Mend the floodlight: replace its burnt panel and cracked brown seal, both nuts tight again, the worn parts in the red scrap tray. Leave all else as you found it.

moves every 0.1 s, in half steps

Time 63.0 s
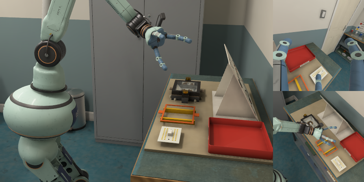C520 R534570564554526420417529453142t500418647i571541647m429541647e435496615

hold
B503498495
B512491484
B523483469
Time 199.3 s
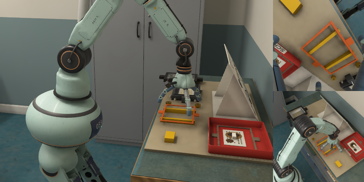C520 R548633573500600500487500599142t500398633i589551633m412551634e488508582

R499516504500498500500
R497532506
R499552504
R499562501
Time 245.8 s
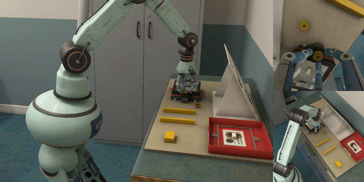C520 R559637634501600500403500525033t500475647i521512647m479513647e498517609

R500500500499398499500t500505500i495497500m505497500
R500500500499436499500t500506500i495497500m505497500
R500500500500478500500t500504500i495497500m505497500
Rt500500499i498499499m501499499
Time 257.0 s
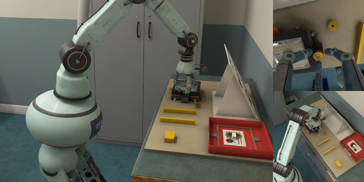C520 R559637634501600500425501434037t500474646i523513647m478513647e498517609

R500500500499412499500
R500500500499392499500
R500498500499390499500
R500498500499392501500
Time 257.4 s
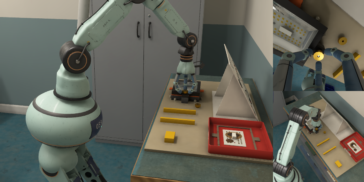C520 R559637634501600500493500400037t500474646i523513647m477514646e497517609

R500500500499390501500
R501502501499388499500
R500500500499388499500
R500498500500390500500
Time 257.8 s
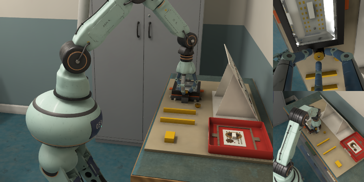C520 R559637634501600500570499428037t500474646i523513647m477514646e497517609

R501500499500390500500
R501500499497388500500
R500500500497390500500
R499500501500390500500
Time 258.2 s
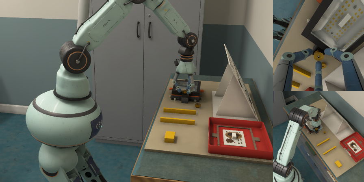C520 R559637634501600500600499504037t500474646i523513647m477514646e498517609

R500500500500392500500
R500500500499390499500
R500500500497388500500t500505500i495498500m504498500
R500500500497392500500
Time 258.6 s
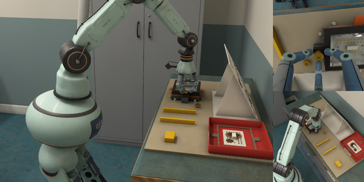C520 R559637634501600500565500576033t500476646i521512647m479513646e498517609

R500500500499398499500t500505500i495498500m504498500
R500500500500436500500t500505500i495497500m504497500
R500498500500476500500t500505500i496497500
Rt500499500i498498500m499500500
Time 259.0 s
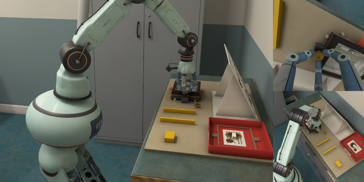C520 R559637634501600500531499595025t500480647i517510647m481511647e497517609

Rt500508496i490494494m510495495
R500502500500508500500t500516492i480488488m520489489
R500500500500546500500t500516492m520489489
R500498500501588501500t500514493i482490490
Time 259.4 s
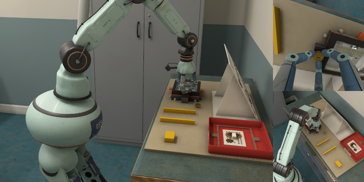C520 R559637634501600500553500585022t500482646i517508646m483511646e497517609

R500500500501608501500t500515493i480491489m519488489
R500500500500608500500t500517491i477490486m521487487
R500498500500608500500t500518490i474488484m523485485
R501498499503610500500t500519490i473488483m524484484
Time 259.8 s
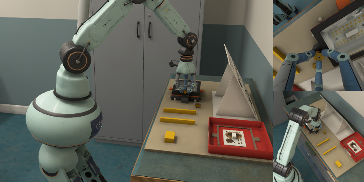C520 R559637634501600500598500520021t500482646i517508646m483511646e498517609

R501498499503612500500
R500498497503612500500
R499498499500612500500
R499498499500610500500
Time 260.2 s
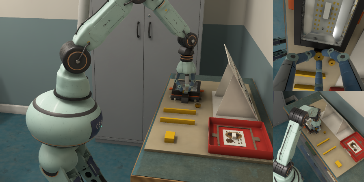C520 R559637634501600500580499440021t500482646i517508646m484511646e498517609

R499498499501610501500
R499498499503610500500
R499498499501608499500i472489483m522483485
R499498499500612500500
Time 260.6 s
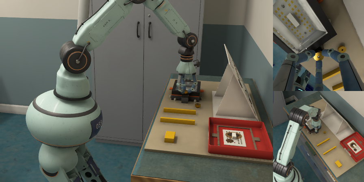C520 R559637634501600500510500400021t500482646i517509646m484510646e498517609

R499498499501610501500
R499498499501608501500
R499498499501612501500
R497498500501602499500
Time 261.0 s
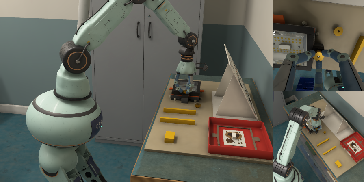C520 R559637634500600500434500425021t500482646i516509646m484511646e498518609

R497498500500566500500
R499498499500524500500
Rt500520489i471491482m519482485
hold
Rt500515493i477493488m516487490
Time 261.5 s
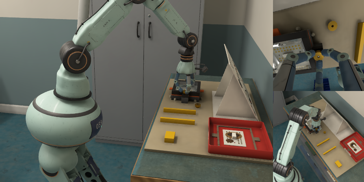C520 R559637634501600500421501439022t500481646i517507646m485512646e498517609

Rt500505498i492498497m505495497
Rt500499500i501500500m499500500
Rt500497500i503502500m497501500
Rt500496500i504503500m496502500
Rt500494500i505506500m493502500
Rm495501501
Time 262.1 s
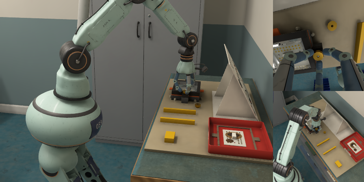C520 R559637634501600500421501439032t500476647i522510646m481514646e498517609

Ri502503500m496500501
R500498500t500498500i501502500m497500501
R500486500500498500500m498500500
R500472500500490500500
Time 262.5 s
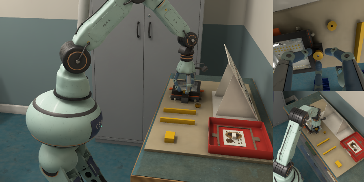C520 R559635634501600500421501438039t500472647i524514646m476514647e497517608

R500470500500460500500
R501476499500426500500
R503482494500408500500
R506486492500404500500
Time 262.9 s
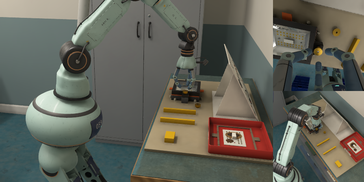C520 R560630634501600501458501409040t500472647i524514647m476514646e495514607

R506490492500402500500
R507494493500400500500
R508496491500400500500
R508496489500400500500
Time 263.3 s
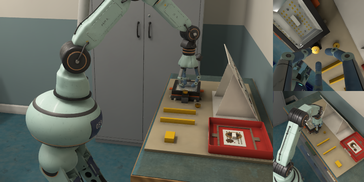C520 R561628632500600501530501405040t500472647i524514647m476514646e495514606

R510498487500400500500
R510500487500402500500
R508500489500402500500
R510500490500400500500
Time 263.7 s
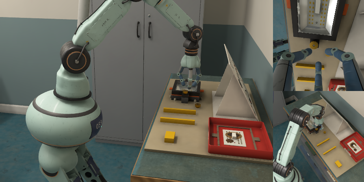C520 R563628629499600501587502450040t500472647i524514647m476514646e496515605

R511500489500400500500
R510500487501400499500
R510500487501400499500
R508500489499400499500
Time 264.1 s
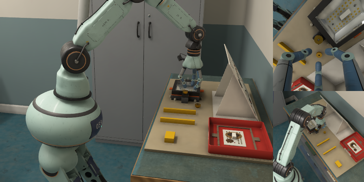C520 R565628627498600501598501522040t500472647i524514647m476514646e497516604

R508500489499400499500
R508500489500402500500
R508500489500402500500
R510500487500400500500
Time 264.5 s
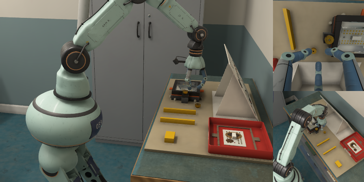C520 R567628624498600500557501582040t500472647i524514647m476514646e498517604

R510500487501400499500
R511500489501402499500
R511500489499402499500
R510500487499402499500
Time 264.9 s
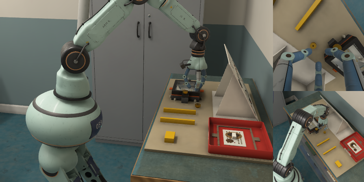C520 R569628621499600500486500599040t500472647i524514647m476514646e500518603

R510500487501402499500
R511500486501402499500
R511504486500402500500
R508510489499406499500
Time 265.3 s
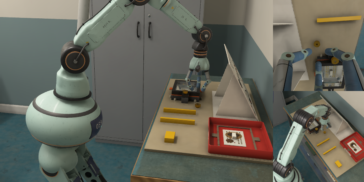C520 R572628618499600500423499564040t500472647i524514647m476514646e501519601

R506526492500416497500
R503540494501436499500
R503546497500464500500
R501540499
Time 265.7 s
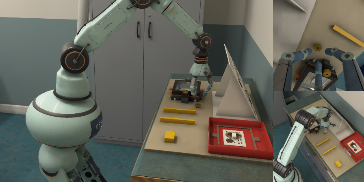C520 R573636617499600500402499521040t500472647i524514647m476514646e504522601

R500522500
hold
hold
hold
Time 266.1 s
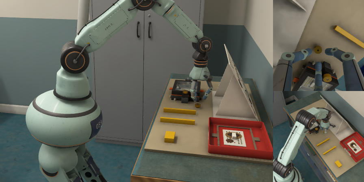C520 R573639617500600500402500520040t500472647i524514647m476514646e505523602

R500510503
R501522504
R500534503
R501540501
